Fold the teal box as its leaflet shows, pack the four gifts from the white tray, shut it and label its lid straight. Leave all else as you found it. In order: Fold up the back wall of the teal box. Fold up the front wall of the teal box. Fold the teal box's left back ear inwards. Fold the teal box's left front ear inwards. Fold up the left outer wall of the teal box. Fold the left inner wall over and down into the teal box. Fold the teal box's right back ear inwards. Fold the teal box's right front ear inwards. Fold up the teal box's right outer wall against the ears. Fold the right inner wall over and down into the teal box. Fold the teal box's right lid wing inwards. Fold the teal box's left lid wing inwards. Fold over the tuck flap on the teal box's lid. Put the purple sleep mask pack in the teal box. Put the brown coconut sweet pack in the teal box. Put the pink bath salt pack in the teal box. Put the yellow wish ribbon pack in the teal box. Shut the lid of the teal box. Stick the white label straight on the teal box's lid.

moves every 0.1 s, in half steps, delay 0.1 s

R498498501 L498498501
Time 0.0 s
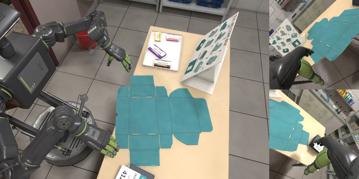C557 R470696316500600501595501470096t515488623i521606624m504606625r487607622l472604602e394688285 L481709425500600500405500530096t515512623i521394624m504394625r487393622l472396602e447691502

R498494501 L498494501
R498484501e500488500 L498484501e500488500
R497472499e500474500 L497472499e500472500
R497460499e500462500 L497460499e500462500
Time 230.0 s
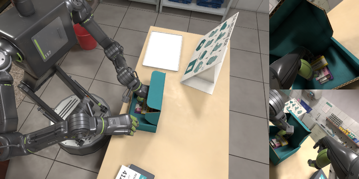C557 R499687330535593508591464521029t515516624i515577625m506544575r490540566l479539559e391677307 L517724374501600500402501519033t515487624i515422625m506456566r490459558l478460552e472704448

R539460529498498505500 L488436523496500480500m500500506l500501503
R538462532498498505500 L475446548494506476500m500500505r500501503l501500506
R538462534498500505500 L460466574495514478500r500500502
R537466536498500505500 L456480591497518477500r500500502
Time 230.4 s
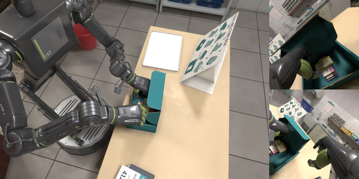C557 R507679336530595508592469522029t515516624i515577625m506544575r490540566l479539559e404672310 L513713383516599496404517523033t515487624i515420625m506457573r490460563l479461558e473706459

R537468536498500505500 L461488597497518477500m500500501r500499503l500500501
R535474537499500507500 L478494601498522481500r500500502e491498637
R534480540499500507500 L493498601498524486500e495478652
R533486542498502505500 L510498600498526486500r500500501
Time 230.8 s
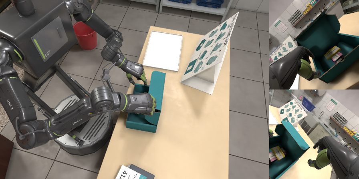C557 R515673344525597507594474523029t515516624i515577625m506544575r490540566l479539559e415666315 L509711404530595490413531537033t515487624i515420625m506457574r490460565l479461559e471706488

R532492545499504507500 L519496596499526487500t500496500i500504500
R531494548497504508500 L532490586499526494500r500499500
R530498550497502508500 L548486577500526500500r499500500
R528500551499502507500 L566482568502526506500t500496500i500504500r500500499
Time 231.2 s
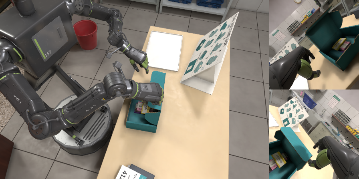C557 R522673355519598504596480521029t515516624i515577625m506544575r490540566l479539559e425662322 L516710423532593483423536553028t515483624i515424625m506457574r490459566l479461559e470688519

R529500548499504507500 L575478559501526508500t500501500i500499500r500501500
R529500548499504507500 L580474555499526509500t501495500i501505500r500500499
R526498545498504505500 L577474552499524509500t500501500i500499500r500500501
R514498527499502503500 L546480532
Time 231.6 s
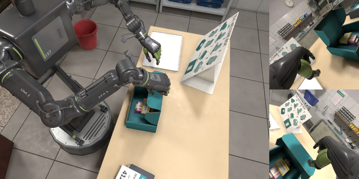C557 R529673366514599503597486519029t515516624i515577625m506544575r490540566l479539559e434659331 L534706436522595479433531567024t515480624i516427625m506457574r490460565l479461559e473664531

R501496508 L514490512t500502500
hold
hold
hold
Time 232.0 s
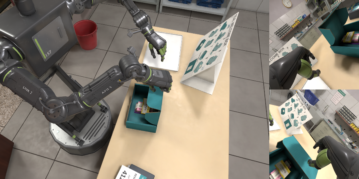C557 R529673367514599503597486519029t515516624i515577625m506544575r490540566l479539559e435658332 L536704437522595478434531568027t515482624i515425625m506457574r490460566l479461559e473662532

L497498499
R498512501
R497536499
R495552498
